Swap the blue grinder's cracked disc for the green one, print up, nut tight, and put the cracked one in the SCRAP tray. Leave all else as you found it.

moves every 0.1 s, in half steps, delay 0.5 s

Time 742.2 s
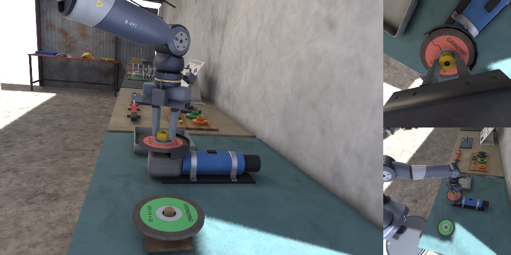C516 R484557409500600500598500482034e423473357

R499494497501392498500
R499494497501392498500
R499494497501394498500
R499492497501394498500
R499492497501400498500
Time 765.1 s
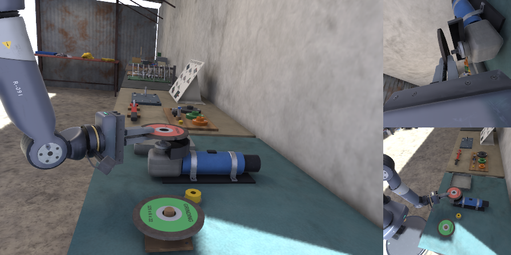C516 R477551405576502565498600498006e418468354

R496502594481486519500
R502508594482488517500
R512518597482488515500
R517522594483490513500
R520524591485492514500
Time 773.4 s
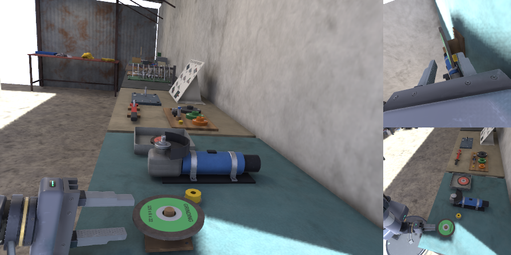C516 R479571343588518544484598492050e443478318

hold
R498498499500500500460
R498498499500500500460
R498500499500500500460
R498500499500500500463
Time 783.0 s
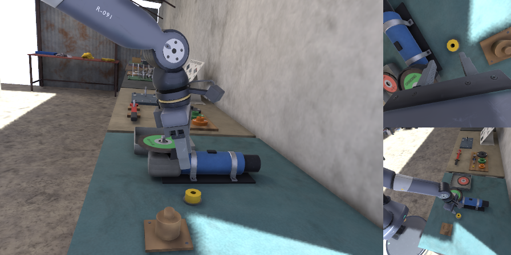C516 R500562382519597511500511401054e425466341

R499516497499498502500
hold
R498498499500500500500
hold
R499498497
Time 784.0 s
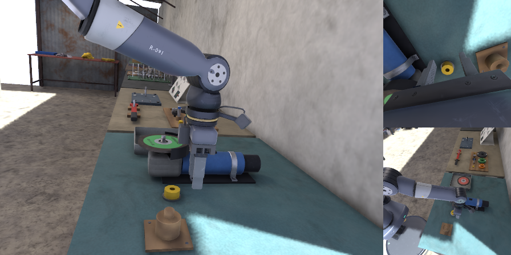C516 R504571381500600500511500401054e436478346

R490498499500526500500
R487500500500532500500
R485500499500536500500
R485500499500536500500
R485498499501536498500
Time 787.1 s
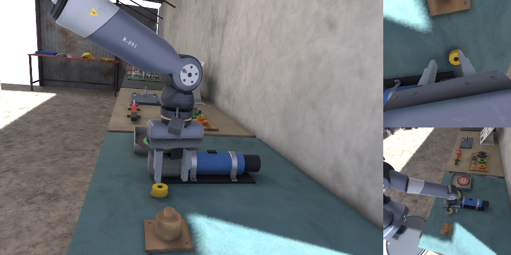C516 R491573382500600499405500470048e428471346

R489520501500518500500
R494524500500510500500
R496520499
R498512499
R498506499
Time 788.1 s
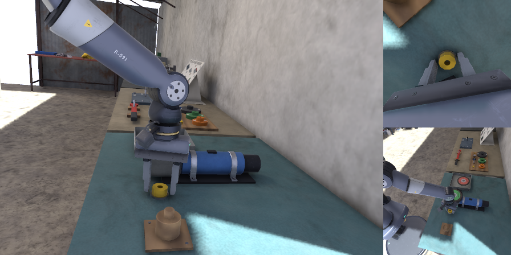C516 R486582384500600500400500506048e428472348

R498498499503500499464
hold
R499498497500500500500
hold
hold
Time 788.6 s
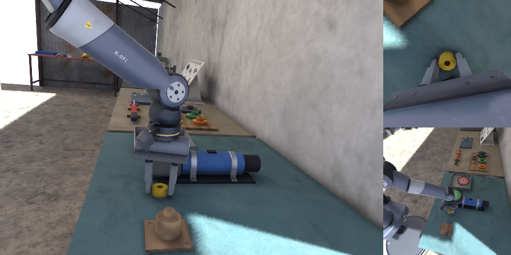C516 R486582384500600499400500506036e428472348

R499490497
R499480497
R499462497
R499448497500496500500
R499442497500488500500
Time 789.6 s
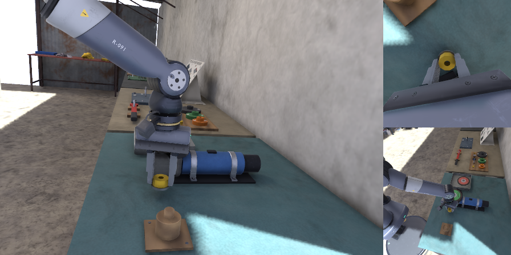C516 R486573384500600500400500503035e425468346

R499478497500462500500
R499480497500462500500
R498480499500462500500
R498478499500464500500
R498478499500464500500
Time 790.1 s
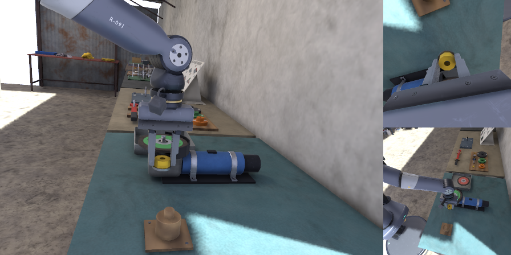C516 R486563384500600500403500475035e422465344

R498480499500462500500
R499484504501462498500
R497486508501462498500
R498490512500462500500
R497494516500462500500
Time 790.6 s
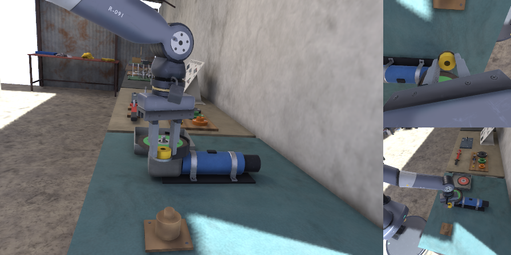C516 R486558384500600500418500442035e420464343

R497496516500464500500
R497494516500464500500
R499494516500462500500
R498494518500462500500
R496494518500464500500
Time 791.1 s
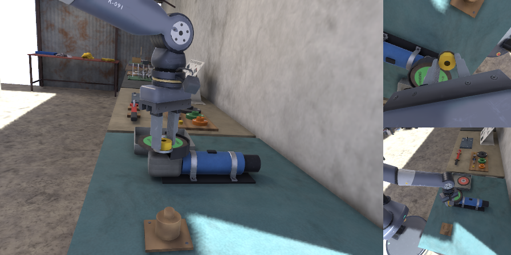C516 R485555386500600500445500417035e420464344

R496496518500464500500
R497494516501462498500
R497494516501462498500
R496494518500462500500
R496496518500464500500
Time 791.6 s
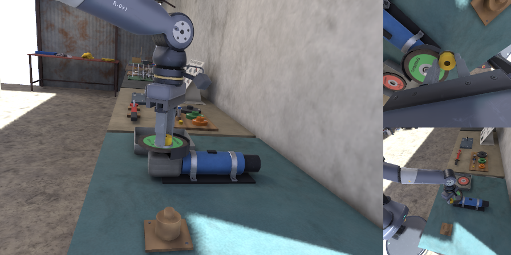C516 R485554392500600500478500403035e420466347

R497494516500464500500
R497494516500462500500
R499494516500462500500
R498494518500462500500
R496494518500464500500
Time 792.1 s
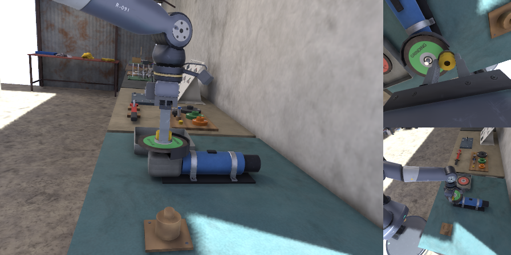C516 R485553397500600500514500401035e420467349

R496496518501464498500
R497496514501462498500
R497496514500462500500
R498498512500464500500
R497500509500464500500
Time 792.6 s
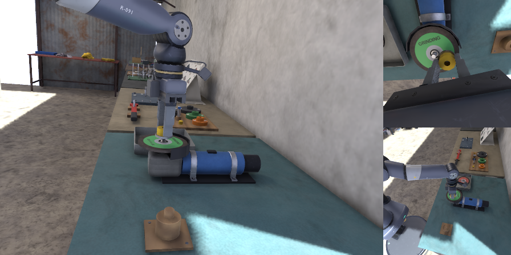C516 R484552402500600500548500412035e421469352

R497500508500462500500
R497500508500462500500
R498502506500468500500
R499502504501474498500
R497500501501480498500
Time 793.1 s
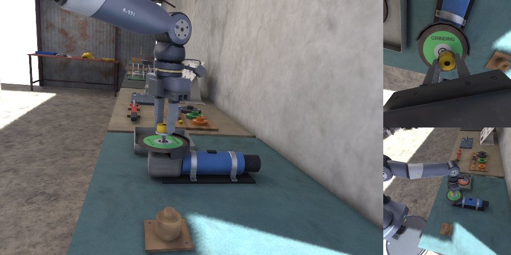C516 R484552407500600500576500435035e421470354

R497498501500488500500
R498498499500494500500
hold
hold
hold
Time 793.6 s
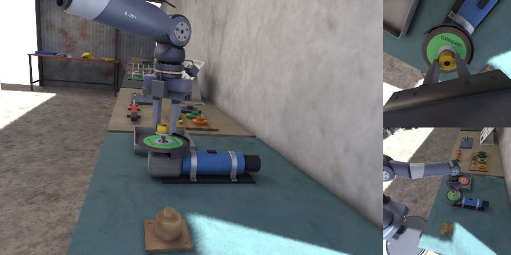C516 R484553409500600500592500460035e422471356

R499500497
R499502497
R499506497
R498508499
R498506499
R499502497
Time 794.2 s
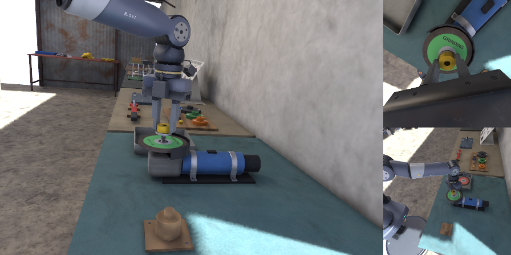C516 R484553409500600500593500464035e422471356

R499500497
hold
hold
hold
R499500497
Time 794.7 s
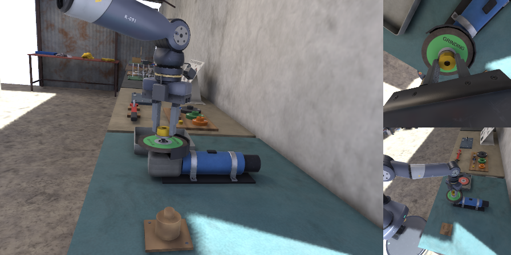C516 R484555409500600500593500464035e422472356

R499504497
R499506497
R499506497500502500500
R499504497500512500500
R499500497500526500500
R499500497500560500500
R499500497500592500500
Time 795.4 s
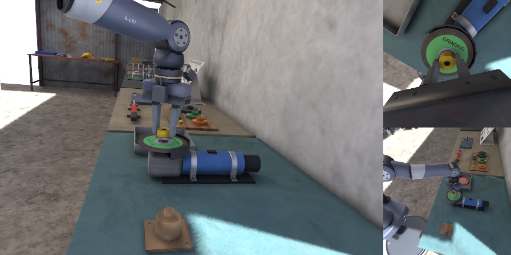C516 R484556409500600500593500464035e423472356

R499500497500604500500
R499500497502606501500
R499500497502608501500
R499500497502608501500
R499500497502608501500
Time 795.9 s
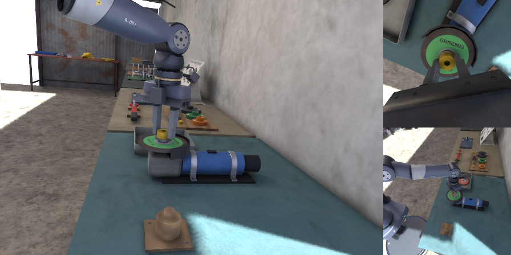C516 R484557409500600500576500435035e423472356

R499500497502608501500
R499500497502608501500
R499500497502608501500
R499500497502610501500
R499500497503610499500
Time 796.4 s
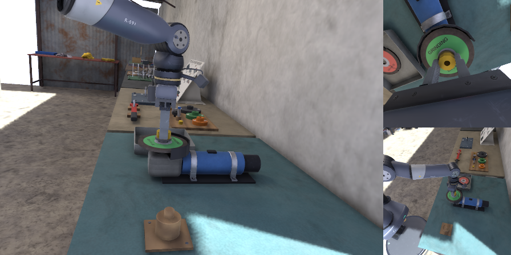C516 R484557409500600500485500401035e423472357

R499500497503610499500
R499500497503606499500
R499500497502606501500
R499500497500602500500
R499500497500564500500
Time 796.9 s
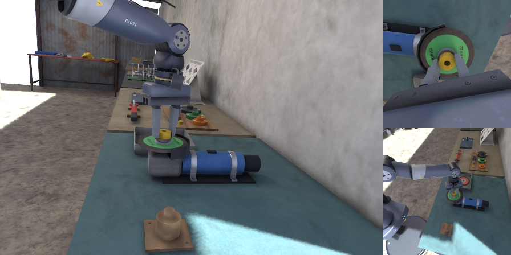C516 R484557409500600499408499462035e423473357

R499500497500522500500
hold
hold
R499498497500482500510
R499498497500462500508
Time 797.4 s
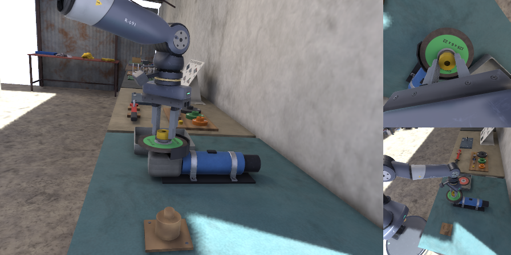C516 R484557409500600500415500553035e423472356

R498496499500432500500
R498496499501404498500
R498498499501394498500
R499498497498390499500
R501498498498388499500
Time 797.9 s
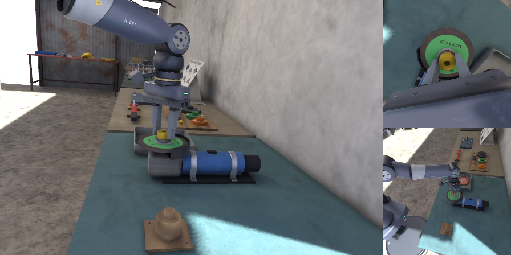C516 R484557409500600500413500549045e423472356

R499498497500390500500
R499498497500390500500
R499498497501392498500
R498498499501390498500
R498498499498392499500
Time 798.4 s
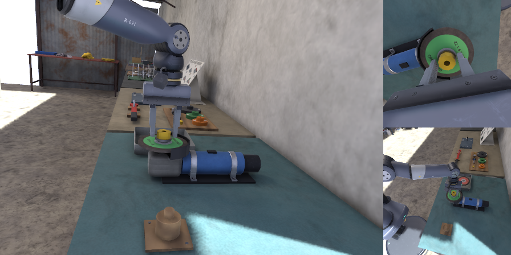C516 R484557409500600500408500461043e423472357

R499498497498390499500
R499498497500390500500
R499498497500390500500
R499498497498390499500
R499498497499392497500
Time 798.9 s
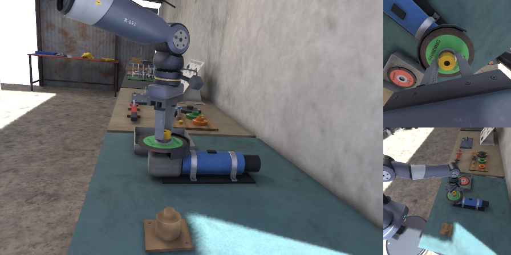C516 R484557409500600500487500401043e423472356

R498498499501390498500
R498498499500392500500
R499498497498392499500
R499500497498390499500
R497498497500390500500
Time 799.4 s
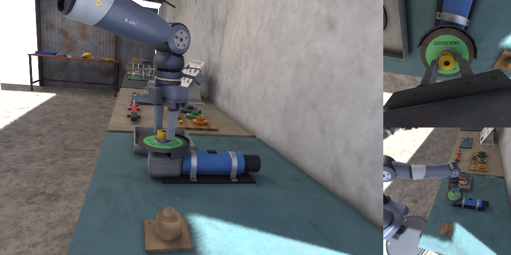C516 R484557409500600500579500439043e423472356

R499498497500390500500
R499498497501392498500
R498498499499392497500
R498498499498392499500
R499498497500390500500
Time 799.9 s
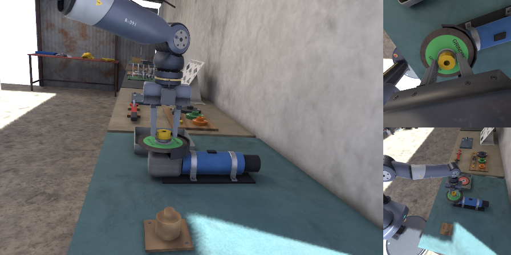C516 R484557409500600500593500537043e423472356

R499498497500394500500
R499498497501412498500
R498498499501438498460
R499498497500476500460
R499498497500516500460
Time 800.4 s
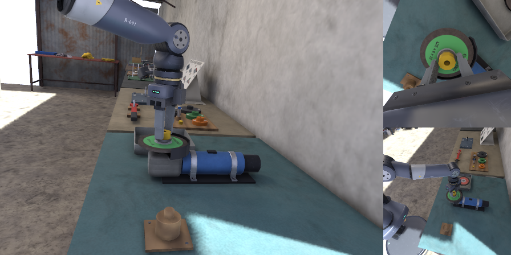C516 R484557409500600500516500599043e423472357

R499500497500558500465
R499500497500590500500
R499500497502604501500
R499500497502606501500
R499500497502606501500
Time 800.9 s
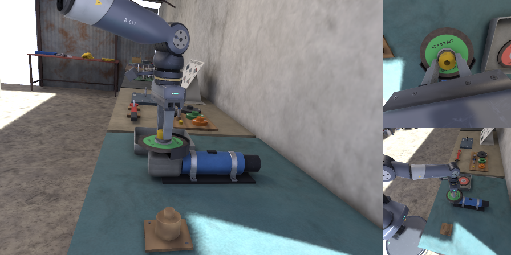C516 R484557409500600500462500593035e423472356

R499500497502606501500
R499500497502608501500
R499500497502606501500
R499500497502606501500
R499500497502606501500
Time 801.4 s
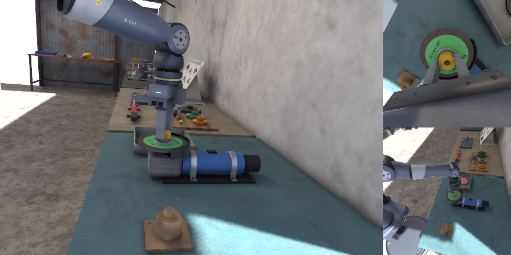C516 R484557409500600500547500588035e423472357

R498500499500608500500
R498498499500608500500
R500498500502606501500
R500498500502606501500
R501498498502608501500
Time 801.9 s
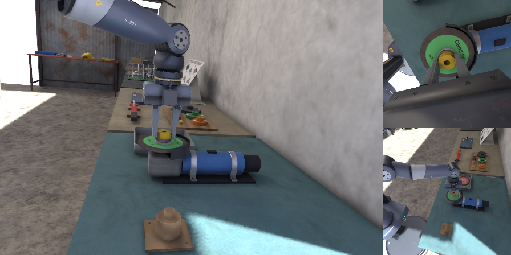C516 R484557409500600500600500508035e423472356

R501498498502608501500
R501498498502608501500
R501498498503606499500
R501498498503606499500
R501500498503606499500
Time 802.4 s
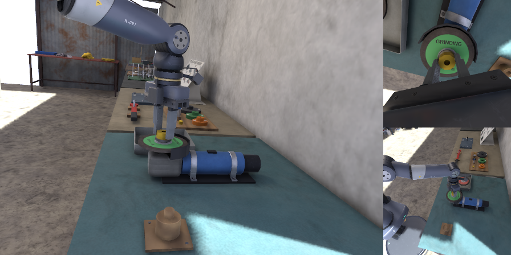C516 R483557409500600499559500419034e423473357

R501500498503608499500
R501498498503606499500
R501498498503606499500
R499498497503606499500
R499498497503606499500
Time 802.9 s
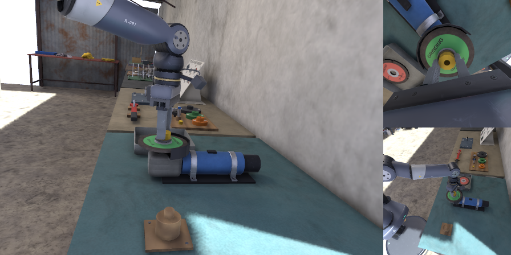C516 R483557409500600499463499407034e423473357

R499498497503606499500
R499498497503606499500
R499498497503600499500
R499498497501562498500
R499498497500522500500
